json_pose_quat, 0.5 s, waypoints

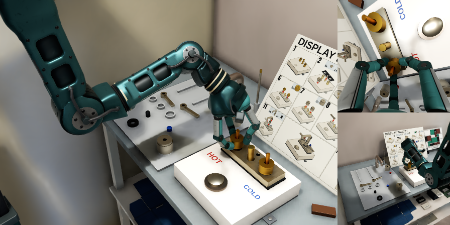R 444 -180 90, 12 -22 -97, -45 86 -25, 29, tips 0 -22 152, 19 11 151, -21 12 152. Base. Camera -131 -602 693, 52 61 -59, 74 -67 -4
{"arm": {"position": [0.444, -0.180, 0.090], "rotation": [0.030, -0.237, 0.964, -0.120], "gripper": 0.029, "thumb": [0.000, -0.022, 0.152], "index": [0.019, 0.011, 0.151], "middle": [-0.021, 0.012, 0.152]}, "base": [0.000, 0.000, 0.000]}

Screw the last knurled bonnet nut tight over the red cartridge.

{"arm": {"position": [0.444, -0.180, 0.089], "rotation": [-0.033, 0.269, 0.955, -0.121], "gripper": 0.015, "thumb": [0.000, -0.012, 0.148], "index": [0.008, 0.005, 0.146], "middle": [-0.009, 0.005, 0.147]}, "base": [0.000, 0.000, 0.001]}
